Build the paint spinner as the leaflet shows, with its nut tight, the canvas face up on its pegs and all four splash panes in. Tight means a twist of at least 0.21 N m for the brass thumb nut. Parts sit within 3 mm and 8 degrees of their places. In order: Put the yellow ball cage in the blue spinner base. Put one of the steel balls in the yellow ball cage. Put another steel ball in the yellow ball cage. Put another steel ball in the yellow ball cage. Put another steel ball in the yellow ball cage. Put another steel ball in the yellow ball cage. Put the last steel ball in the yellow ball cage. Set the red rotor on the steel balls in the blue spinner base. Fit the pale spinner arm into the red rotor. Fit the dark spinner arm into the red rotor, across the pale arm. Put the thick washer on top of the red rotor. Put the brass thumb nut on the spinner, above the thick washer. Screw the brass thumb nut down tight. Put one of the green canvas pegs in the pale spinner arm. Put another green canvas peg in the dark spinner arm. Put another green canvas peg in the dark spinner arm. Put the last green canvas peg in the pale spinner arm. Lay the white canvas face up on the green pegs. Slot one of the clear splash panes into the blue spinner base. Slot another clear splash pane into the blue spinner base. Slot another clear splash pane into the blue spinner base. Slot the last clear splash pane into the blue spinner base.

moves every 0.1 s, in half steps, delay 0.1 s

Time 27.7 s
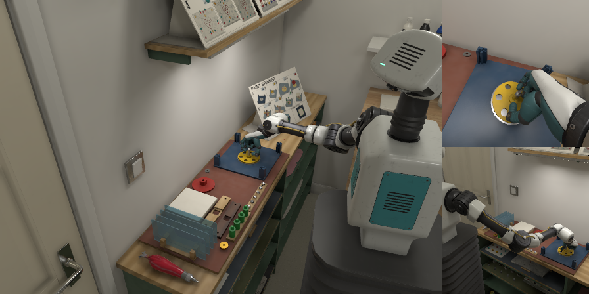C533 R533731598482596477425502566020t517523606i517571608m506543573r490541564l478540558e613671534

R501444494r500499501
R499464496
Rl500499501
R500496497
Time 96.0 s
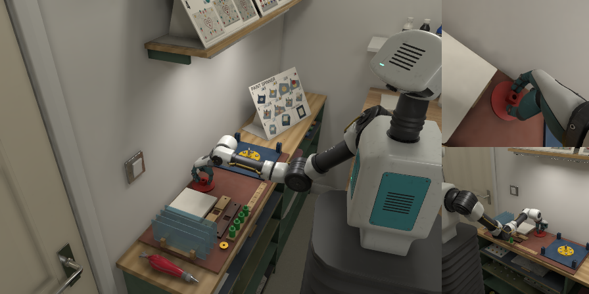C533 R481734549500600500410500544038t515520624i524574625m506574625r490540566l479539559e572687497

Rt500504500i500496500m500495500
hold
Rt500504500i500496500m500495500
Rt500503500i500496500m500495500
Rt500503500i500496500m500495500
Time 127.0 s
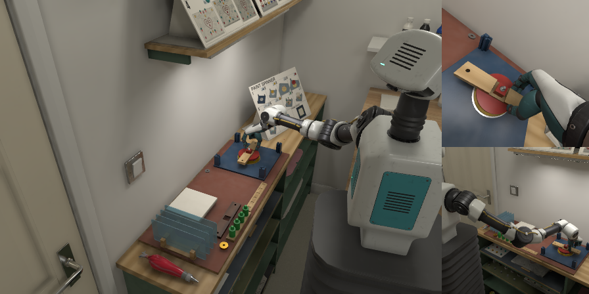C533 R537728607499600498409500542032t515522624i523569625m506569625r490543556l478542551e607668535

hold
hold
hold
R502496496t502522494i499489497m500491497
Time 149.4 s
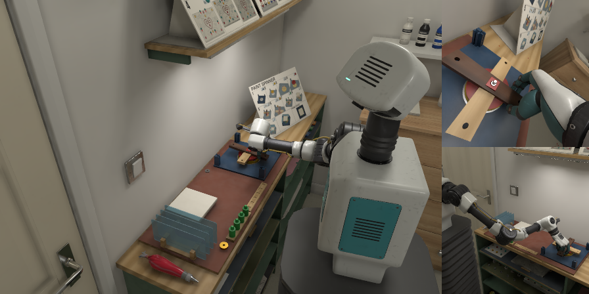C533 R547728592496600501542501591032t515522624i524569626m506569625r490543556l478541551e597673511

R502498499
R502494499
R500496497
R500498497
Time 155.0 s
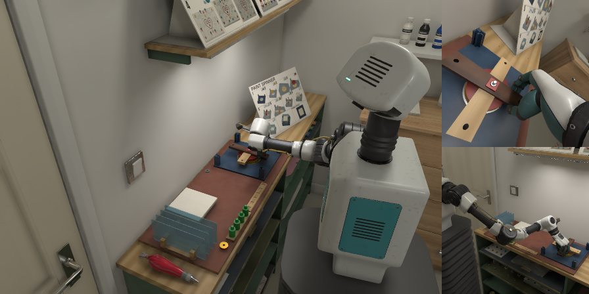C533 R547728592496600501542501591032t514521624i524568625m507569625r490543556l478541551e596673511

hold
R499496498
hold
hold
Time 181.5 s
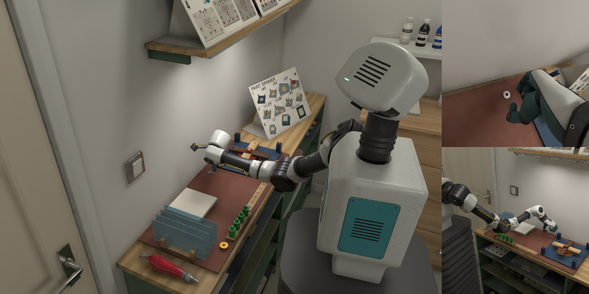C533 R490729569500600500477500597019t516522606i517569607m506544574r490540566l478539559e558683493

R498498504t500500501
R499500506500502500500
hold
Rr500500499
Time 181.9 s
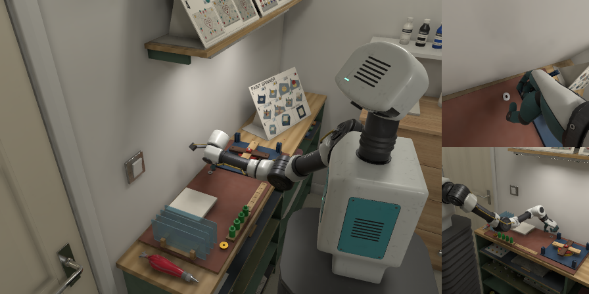C533 R489730570500600499479501598020t517523607i517571607m506544575r490540567l478539559e556681493

hold
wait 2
R500498497500504503500
R500500500501506507500
R500502500500508510500
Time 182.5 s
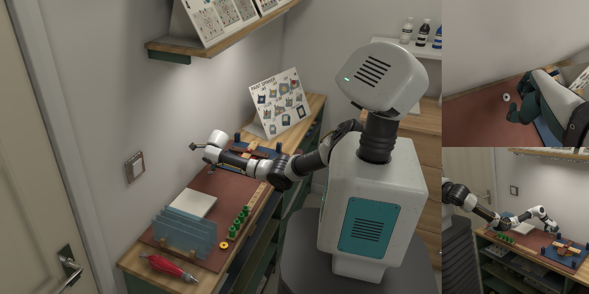C533 R489730570500600499480501598020t517523607i517571607m506544575r490540566l478539559e556681493

R500502500499508511500
R500502500498510514500
R501502502498510514500
R501504502499510511500
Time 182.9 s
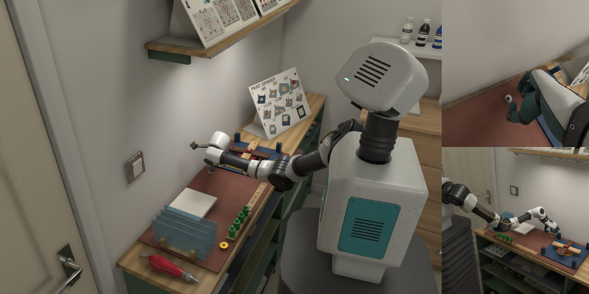C533 R488732571491600499486500599020t517523607i517571607m506544575r490540566l478539559e557682493

R500506500499508511500
R500516497499506508500
R502526499
R500526497501502502500
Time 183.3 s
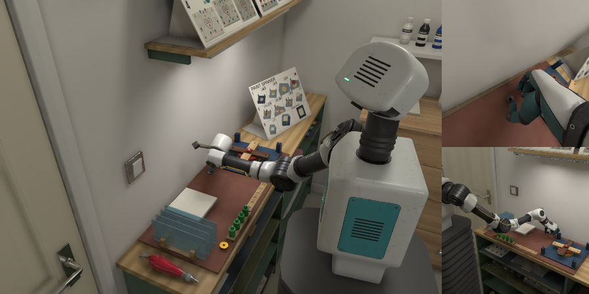C533 R488734571484599498492500600020t517523607i517571607m506544575r490540566l478539559e558683493

R500524497501500502500
R502520496
R503512498
R502504496
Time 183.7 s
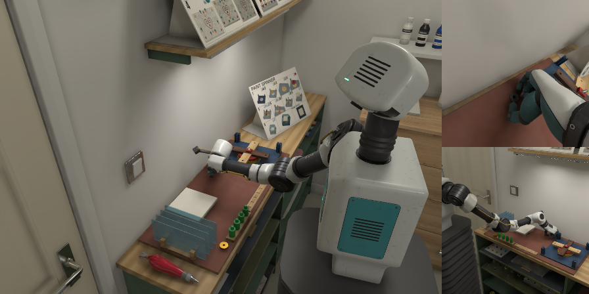C533 R488740571483598499493500600020t517523607i517571607m506544575r490540566l478539559e557683492

hold
hold
R502496499t501505499i500495500
hold
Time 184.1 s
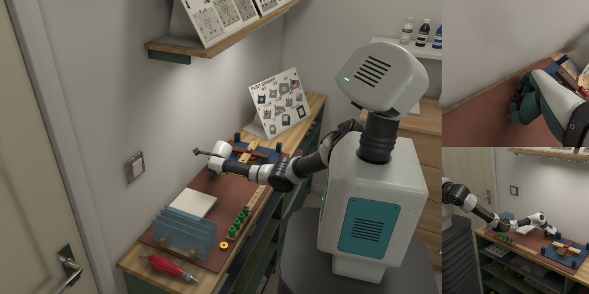C533 R488742571483598499493500600020t517523607i517571607m506544575r490540566l478539559e557683492

Rt501504500i501495500
Ri500495500
Rt500501500i500495500
Rt500502500i501495500
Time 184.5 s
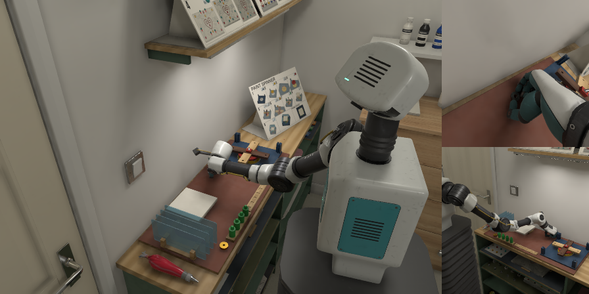C533 R488742571483598499493500600011t518528606i518564608m506544575r490540566l478539559e556683492

Rt500503500i501495500
Ri501495500
Rt500501499i500498499m500500499
Rt500503498i500497498m500500497r500500497l501500498
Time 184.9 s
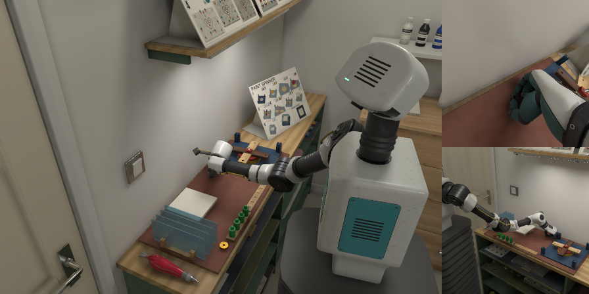C533 R488741572483598499493500600009t517529607i518561609m506544575r490540566l478539559e556683492

hold
Rt501505498i501495498m500500497r500500497l501500497
Rm500500497r500500497
Rt500504498m500500497r500500497l500500498
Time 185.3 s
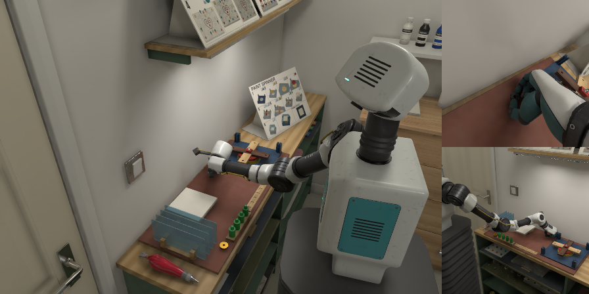C533 R488741571483598499493500600008t518530607i518562608m506544571r490540563l479539556e556683492

Rm500500497r500500497l500500498
R500494497
R500488497m500500497r500501498l500501498
R502478499
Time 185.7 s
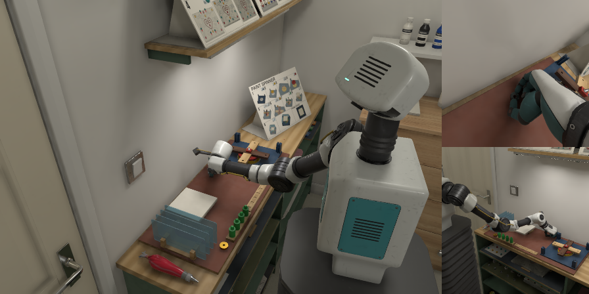C533 R488741571483598499493500600008t518530607i518562608m506544567r490540559l479539554e556683492

R503464498
R503454498m500501498r499501499l500501499
R507446499
R515440506
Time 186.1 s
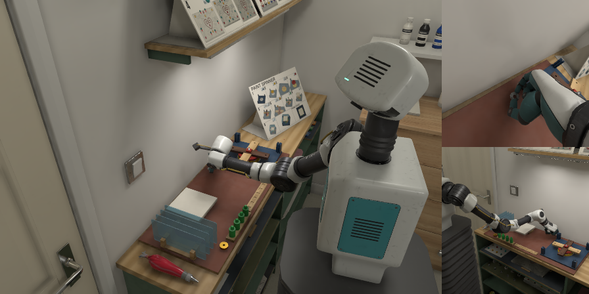C533 R488734572483598499493500600008t518530607i518562609m506544565r490541558l478541552e559683493

R532440515
R550448524
R567460536
R582470545
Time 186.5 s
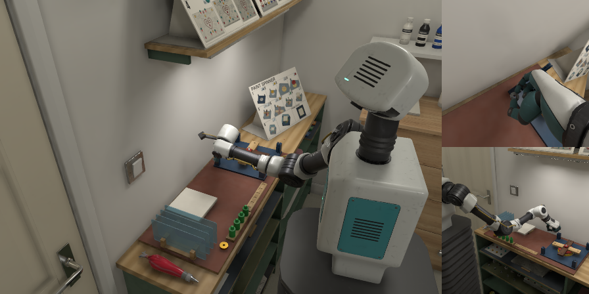C533 R496723576483598499493500600008t518530607i518562609m506545564r490541558l478541552e566683498

R586476547
R583478544
R579478542
R570480537
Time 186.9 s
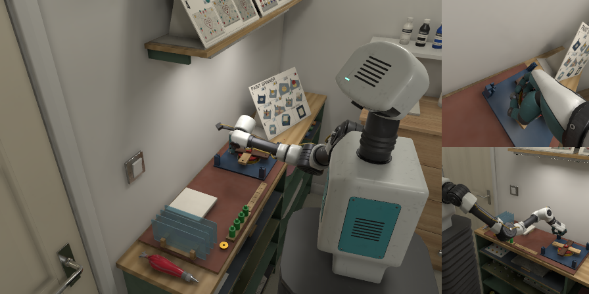C533 R513719586483598499493500600008t518530607i518562609m506545564r490541558l478541552e583678507

R563480534
R558484531
R549486527
R544488524
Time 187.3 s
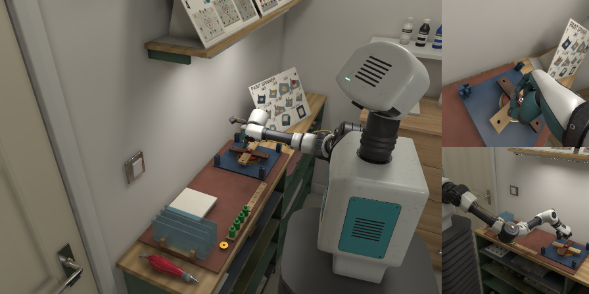C533 R526716594483598499493500600008t518530607i518562609m506545564r490541558l478541552e597669515

R538492519
R530498515
R515506506
R507510499
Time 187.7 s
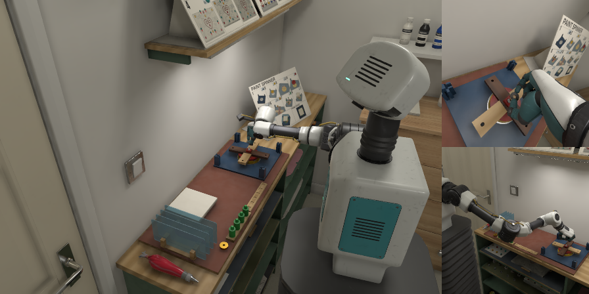C533 R533716598482598499493500600008t518530607i518562609m506545564r490541558l478541552e603662518

R502508496
R500500497
hold
hold
hold
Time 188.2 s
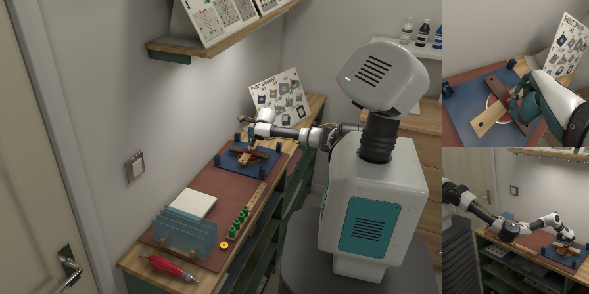C533 R533718598483598499493500600008t518530607i518562609m506545564r490541558l478541552e603663517

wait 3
R500498497501500502500
R500502497501500504500
R500506497502500506500
R502506499502500506500
R502506499502500506500
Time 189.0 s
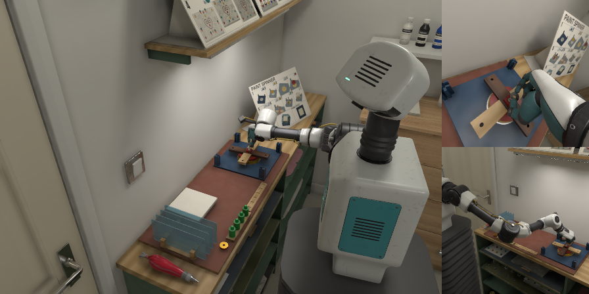C533 R533719598480598500493499600008t518530607i518562609m506545564r490541558l478541552e604663517

R500506497502500506500
R500508497502500506500
R500506497502500506500
R502508499501502507500
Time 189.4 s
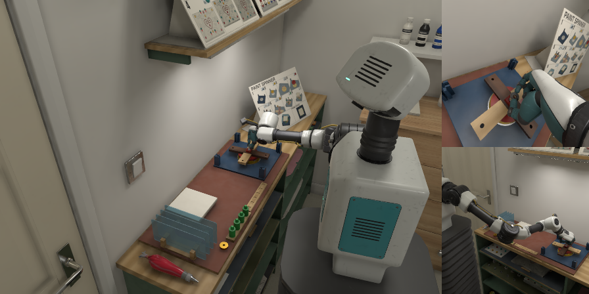C533 R533721599476597501493497600008t518530607i518562609m506545564r490541558l478541552e605664516

R502508499501500507500
R500508497501500504500
R499506496
R498506497
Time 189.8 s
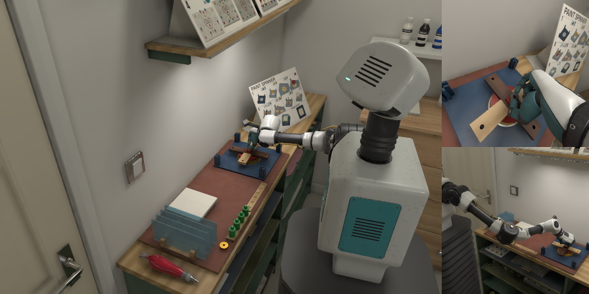C533 R533723599472596501493496600008t518530607i518562609m506545564r490541558l478541552e606665516

R499506498
R500508497
R500508497
R500504497
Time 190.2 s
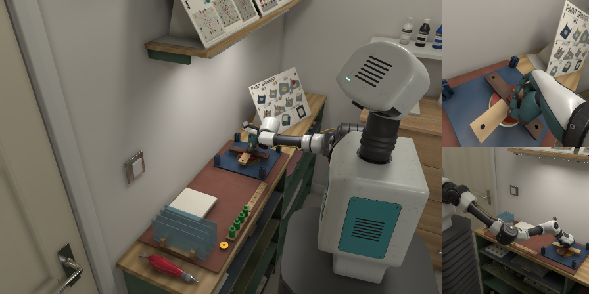C533 R533726599472596502493496600008t518530607i518562609m506545564r490541558l478541552e604667515

R500500497
R500496497
hold
hold
hold
